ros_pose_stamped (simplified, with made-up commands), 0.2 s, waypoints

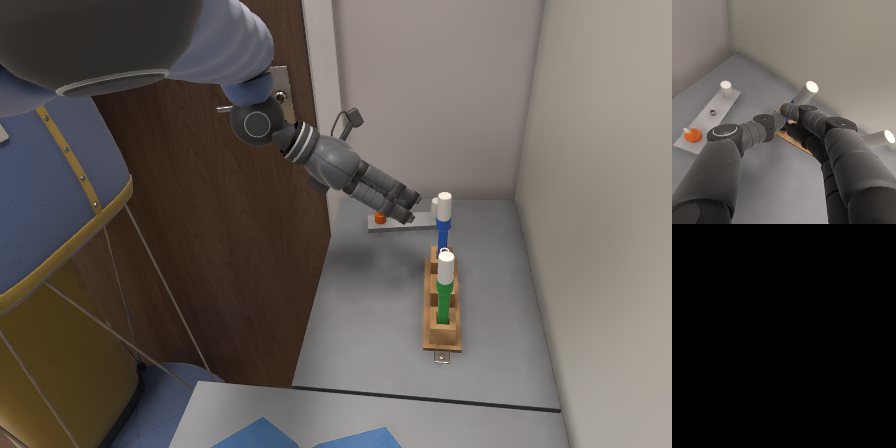R 697 159 140, 75 22 -62, 49 -82 29, 0, tips 0 -10 175, 15 4 176, -15 15 178. Camera 821 -469 590, -29 74 -60, 95 30 -9
pose: {position: {x: 0.6969, y: 0.1589, z: 0.1398}, orientation: {x: 0.850, y: 0.297, z: 0.435, w: 0.020}}
gripper: {position: 0.0000}
thumb: {thumb_x: 0.0000, thumb_y: -0.0099, thumb_z: 0.1753}
index: {index_x: 0.0152, index_y: 0.0044, index_z: 0.1756}
middle: {middle_x: -0.0152, middle_y: 0.0146, middle_z: 0.1785}

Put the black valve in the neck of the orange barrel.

pose: {position: {x: 0.7384, y: 0.1173, z: 0.1510}, orientation: {x: 0.842, y: 0.297, z: 0.447, w: 0.055}}
gripper: {position: 0.0006}
thumb: {thumb_x: 0.0000, thumb_y: -0.0080, thumb_z: 0.1744}
index: {index_x: 0.0152, index_y: 0.0068, index_z: 0.1766}
middle: {middle_x: -0.0152, middle_y: 0.0076, middle_z: 0.1764}
